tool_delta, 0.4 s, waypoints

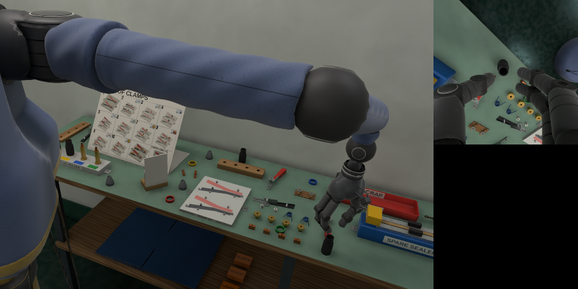R 402 734 846, -5 100 0, -95 -5 -31, 38, tips 0 -31 177, 15 29 178, -15 29 178. Base. Camera 863, 3 49 87, 100 -6 0

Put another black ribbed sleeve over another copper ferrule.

R497492560501500500499t500500500i500500500m500500500 B500500500
